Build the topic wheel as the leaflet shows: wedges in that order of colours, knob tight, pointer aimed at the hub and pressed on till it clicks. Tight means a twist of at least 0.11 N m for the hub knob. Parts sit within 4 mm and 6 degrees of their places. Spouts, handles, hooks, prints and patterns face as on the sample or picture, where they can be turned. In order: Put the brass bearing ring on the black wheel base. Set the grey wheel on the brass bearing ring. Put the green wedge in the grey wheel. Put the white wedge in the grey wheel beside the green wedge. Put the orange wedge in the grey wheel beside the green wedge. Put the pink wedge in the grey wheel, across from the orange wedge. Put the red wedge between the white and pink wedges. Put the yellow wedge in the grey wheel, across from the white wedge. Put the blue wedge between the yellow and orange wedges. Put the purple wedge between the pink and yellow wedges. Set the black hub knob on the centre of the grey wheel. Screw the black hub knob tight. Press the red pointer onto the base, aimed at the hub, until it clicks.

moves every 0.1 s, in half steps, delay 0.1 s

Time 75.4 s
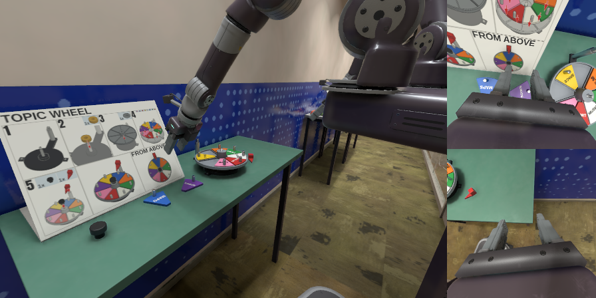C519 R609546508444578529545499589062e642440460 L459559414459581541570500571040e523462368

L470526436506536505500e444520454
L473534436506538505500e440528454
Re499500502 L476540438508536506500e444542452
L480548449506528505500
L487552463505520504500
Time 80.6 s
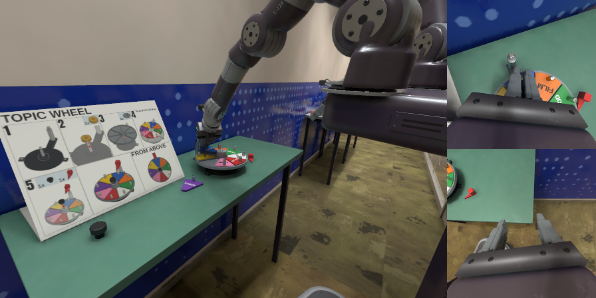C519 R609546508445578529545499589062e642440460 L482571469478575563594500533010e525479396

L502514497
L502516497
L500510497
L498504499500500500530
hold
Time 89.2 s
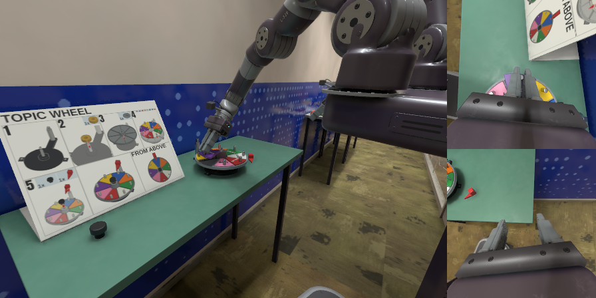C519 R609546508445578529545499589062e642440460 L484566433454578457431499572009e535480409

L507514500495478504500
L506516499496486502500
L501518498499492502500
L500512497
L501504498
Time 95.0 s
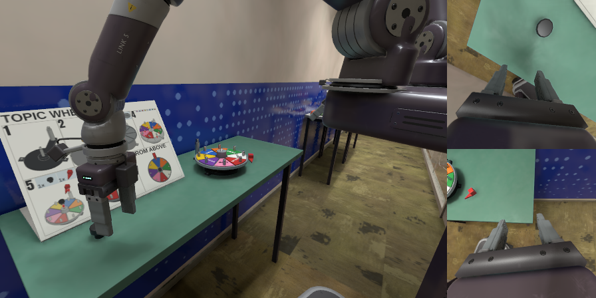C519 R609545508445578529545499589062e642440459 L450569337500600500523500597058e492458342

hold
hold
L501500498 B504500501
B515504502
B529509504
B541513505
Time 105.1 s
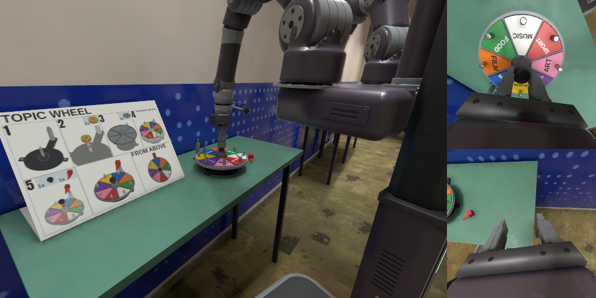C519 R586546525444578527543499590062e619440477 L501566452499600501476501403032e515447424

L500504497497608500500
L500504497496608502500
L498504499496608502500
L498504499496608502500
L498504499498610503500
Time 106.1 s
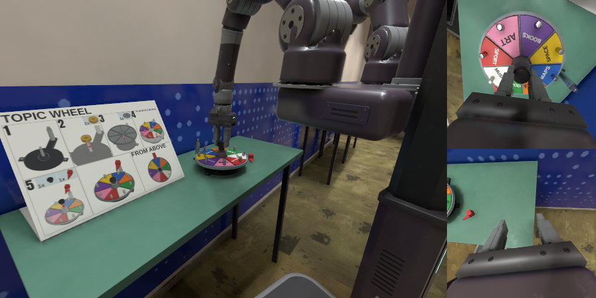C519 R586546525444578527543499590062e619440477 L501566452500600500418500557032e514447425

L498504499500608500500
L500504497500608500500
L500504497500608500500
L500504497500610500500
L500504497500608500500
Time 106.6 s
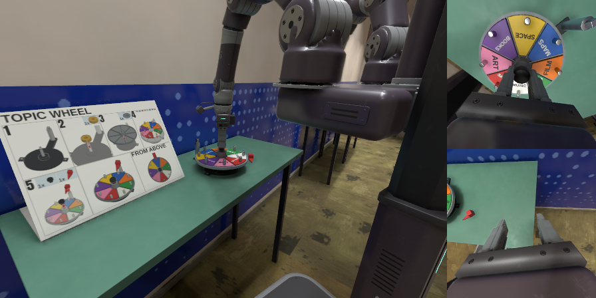C519 R586546525444578527543499590062e619440477 L501566452499600500506500600032e514447425

L500504497498610499500
L500504497498600499520
L500504497500564500500
L500504497500524500500
hold
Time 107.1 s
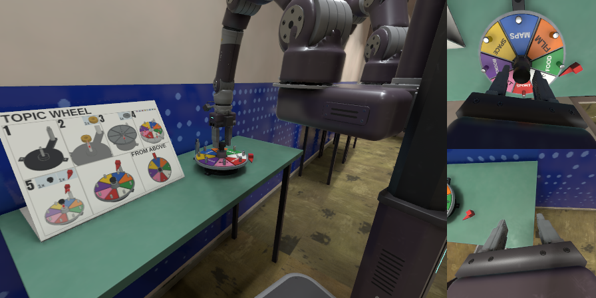C519 R586546525444578527543499590062e619440477 L501567452499600500581501559052e514447425

L500500500
hold
hold
L501500498500454500500
L501500498500410500500
L501502498502394501500
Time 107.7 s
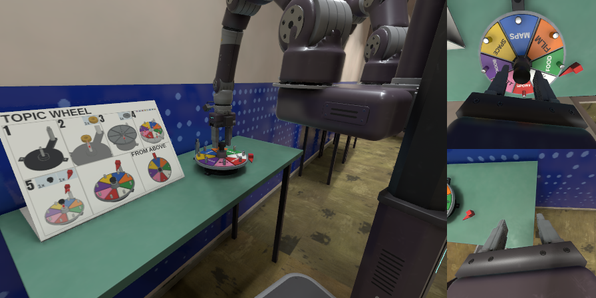C519 R586546525444578527543499590062e619440477 L501566452500600500567500575052e514447425

L500502497500394503500
L500500497500394500500
L500500500500394500500
L500502500502394501500
L501502498502394501500
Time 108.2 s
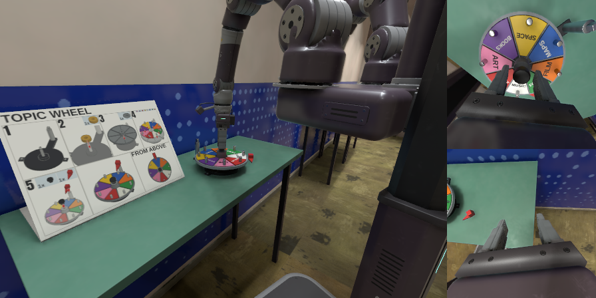C519 R586546525444578527543499590062e619440477 L501566452499600500473500596052e514447425

L501502498500394500500
L501502498500392500500
L500500497502392501500
L500500497502394501500
L501502498500394500500
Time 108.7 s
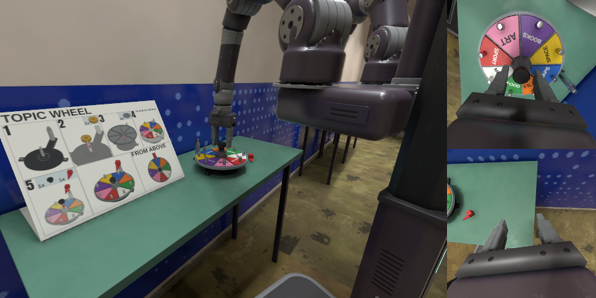C519 R586546525444578527543499590062e619440477 L501566452499600500404499528052e515447425

L501502498500396500500
L500502500500394500500
L500500500502394501500
L500500497502394501500
L501502496500394500500
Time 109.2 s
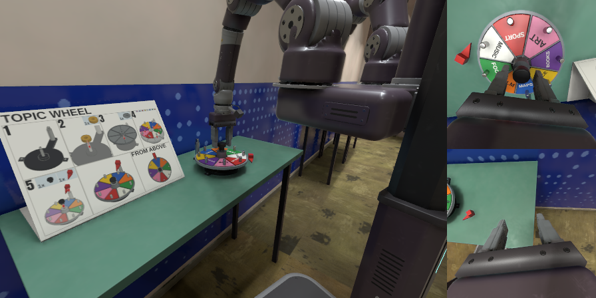C519 R586546525444578527543499590062e619440477 L501566453499600500425499434052e515447425

L501502498500394500500
L500500500502394501500
L501500498502394501500
L501502498502394501500
L500502500502394501500
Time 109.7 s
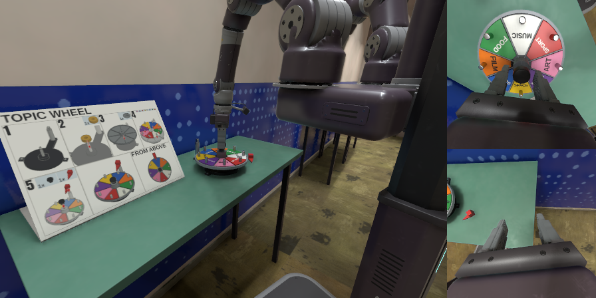C519 R586546525444578527543499590062e619440477 L501566452499600500505500400052e515448425

L498500499502394501500
L500500497502394501500
L501502498500402500500
L501502498500438500500
L501502498500478500500
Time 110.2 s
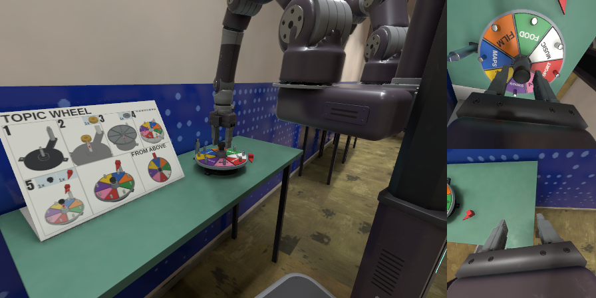C519 R586546525444578527543499590062e619440477 L501566452499600499589500454052e515448425

hold
L501500498502500501478
hold
hold
hold
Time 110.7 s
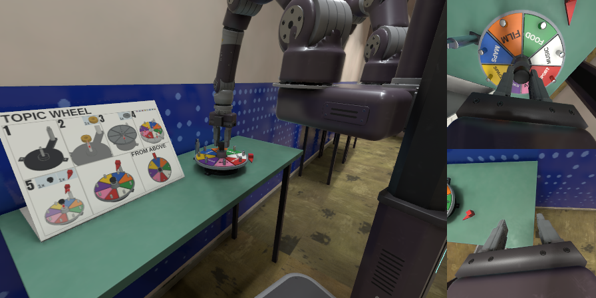C519 R586546525444578527543499590062e619440477 L501566452499600500591501458033e515448424

L500500497500508500496
L500500497500546500500
L500502497498584499500
L500502497498602499500
L500502497498604499500
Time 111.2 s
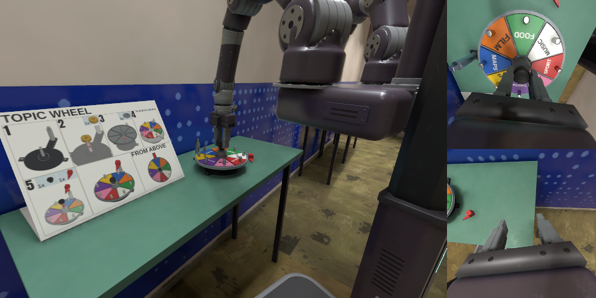C519 R586546525444578527543499590062e619440477 L501567452499600500557501418033e515448425

L500502497498608499500
L500500497498606499500
L500500497498606499500
L500502497497606500500
L500502497497604500500
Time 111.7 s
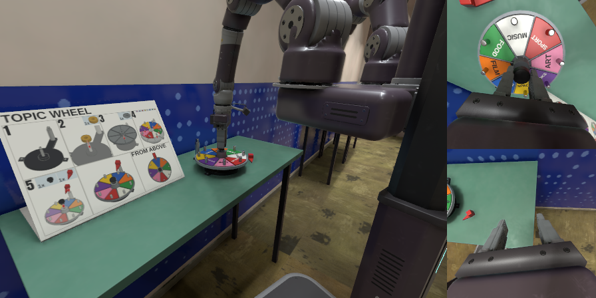C519 R586546525444578527543499590062e619440477 L501567452499600501462500408033e515447424

L500502497497606500500
L500502497497606500500
L500502497497606500500
L500502497499608502500
L500500497499606502500
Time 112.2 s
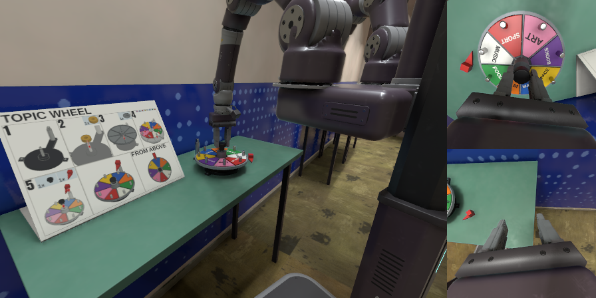C519 R586546525444578527543499590062e619440477 L501567452500600500401500483033e514448425

L500500497499606502500
L500500497499604502500
L500500497500606500500
L500502497500606500500
L500502497500606500500
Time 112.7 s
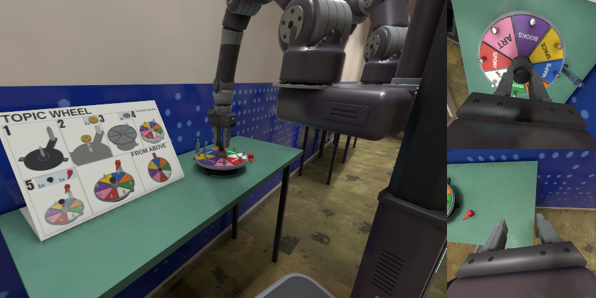C519 R586546525444578527543499590062e619440477 L501567452499600500433500574033e514447425

L500502497500604500500
L500502497499606502500
L500502497497606500500
L500502497498606499500
L500500497498606499500
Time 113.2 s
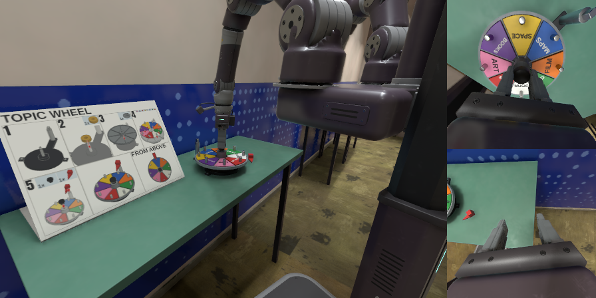C519 R586546525444578527543499590062e619440477 L501567452499600500526500597033e514447425

L500500497497606500500
L500500497497600500518
L500500497499560502500
L498500499499522502500
hold
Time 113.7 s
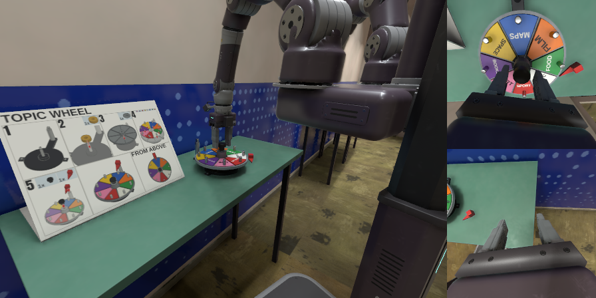C519 R586546525444578527543499590062e619440477 L501567452499600500581501559051e514447425

L501502498
L501502498
hold
hold
L500502497500456500500
L500502497502412501500
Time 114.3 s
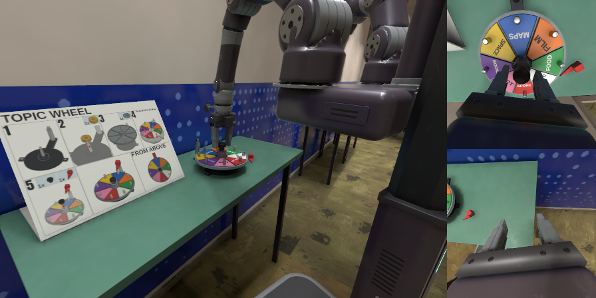C519 R586546525444578527543499590062e619440477 L501567452499600499579501562051e514448425

L500500500502396501500
L500500500502396501500
L501500498502398501500
L501502498502398501500
L501502498500398500500
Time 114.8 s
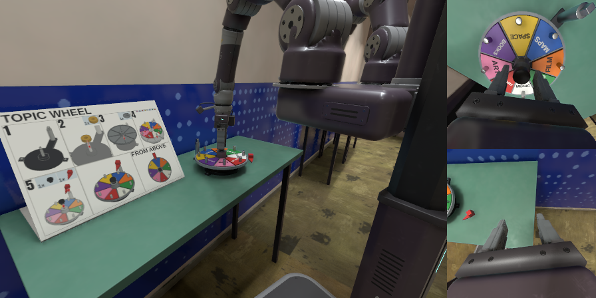C519 R586546525444578527543499590062e619440477 L501567452499600500493500600051e515447425

L500502497500396500500
L500500497502396501500
L501500498502398501500
L501502498500398500500
L500502500500396500500
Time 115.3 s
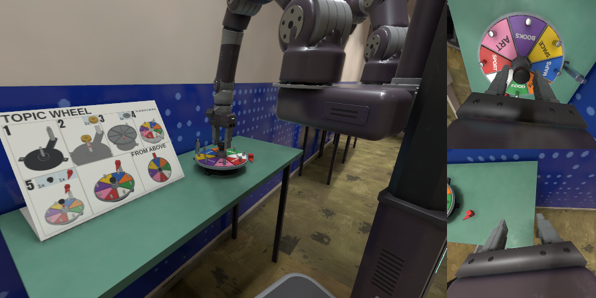C519 R586546525444578527543499590062e619440477 L501567452499600500413499550051e515448425

L500502500502396501500
L501502498502396501500
L500500497502398501500
L500500497500396500500
L501500498500398500500
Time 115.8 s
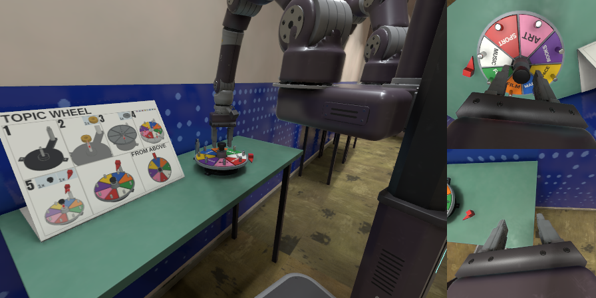C519 R586546525444578527543499590062e619440477 L501567452499600500411499455051e515448425

L501502498502398501500
L501502498502396501500
L500500500502398501500
L498500499502396501500
L500502497502396501500
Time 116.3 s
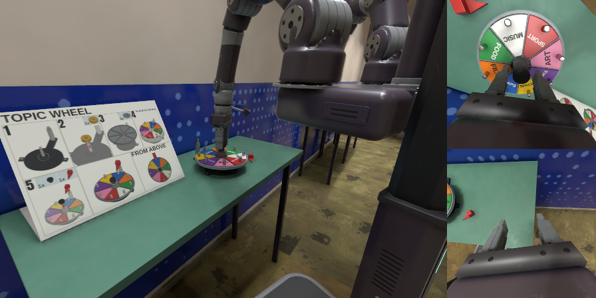C519 R586546525444578527543499590062e619440477 L501567453499600500487499401051e515448425

L501502498502396501500
L501500498502406501500
L501500498500442500500
L501502498501480498500
hold
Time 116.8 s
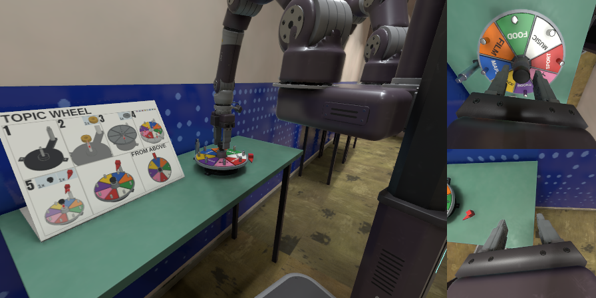C519 R586546525444578527543499590062e619440477 L501567452499600499558500418051e515448424

L500500497500500500479
hold
hold
hold
L501502498500508500496
L501502498500544500500
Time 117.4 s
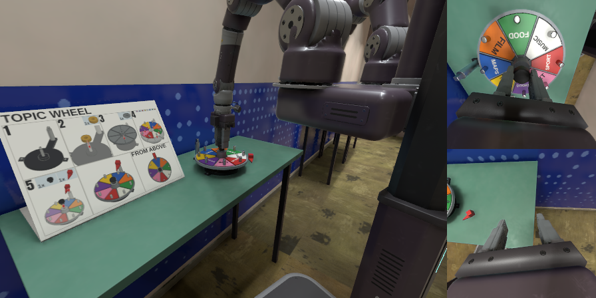C519 R586546525444578527543499590062e619440477 L501567452499600500559500419033e515448424

L501502498500582500500
L501502498500600500500
L501502498500604500500
L501502498498604499500
L501502498498604499500
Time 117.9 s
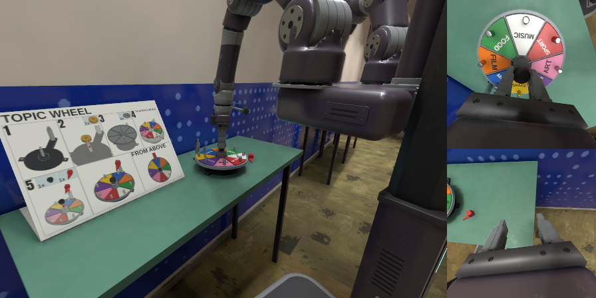C519 R586546525444578527543499590062e619440477 L501567452499600500482500402033e515448425

L501502498498604499500
L500502497498604499500
L500502497498604499500
L500502497498606499500
L500502497500604500500
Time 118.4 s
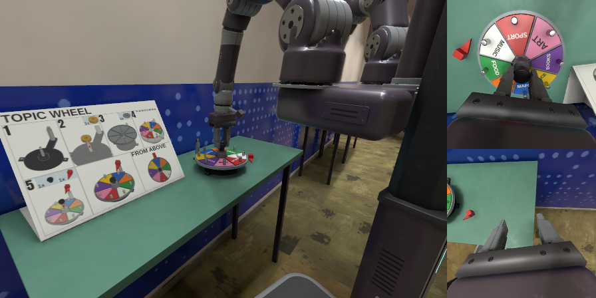C519 R586546525444578527543499590062e619440477 L501567453499600500412500452033e515448425

L500502497500604500500
L500502497500604500500
L500502497500604500500
L500502497497604500500
L500502497497604500500
